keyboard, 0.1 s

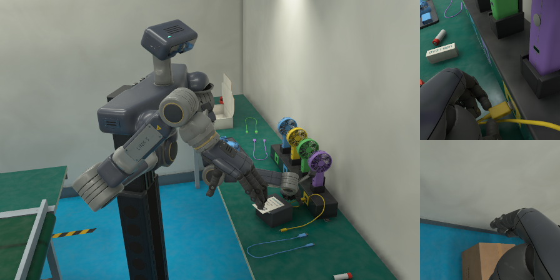R 40 492 745, 0 100 0, 96 0 -27, 96, tips 15 -12 123, 21 106 124, 4 106 125, -13 107 122, -28 104 102. L 360 1019 1477, 40 91 7, 19 0 -98, 6, tips 17 -30 107, 18 -60 108, 6 -43 74, -10 -40 66, -22 -39 59. Base. Camera 1051, -2 43 90, 100 4 0

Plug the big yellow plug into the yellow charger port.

L> x6 thumb 1 -5 -2 index 1 4 -3 little 0 0 -1
